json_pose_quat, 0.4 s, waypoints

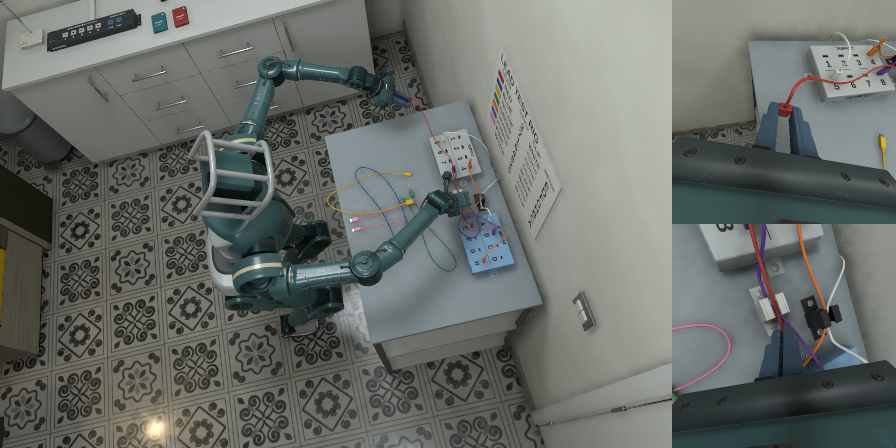R 706 -57 41, 44 28 -85, 90 -15 41, 2. L 625 342 108, 72 -27 -64, -35 -94 1, 15. Base. Camera 404 -770 1699, -7 41 -91, 97 -19 -16
{"right": {"position": [0.706, -0.057, 0.041], "rotation": [0.047, 0.711, 0.650, 0.265], "gripper": 0.002}, "left": {"position": [0.625, 0.342, 0.108], "rotation": [0.079, 0.891, -0.157, 0.419], "gripper": 0.015}, "base": [0.000, 0.000, 0.000]}

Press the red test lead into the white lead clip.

{"right": {"position": [0.701, -0.057, 0.034], "gripper": 0.000}, "left": {"gripper": 0.000}}
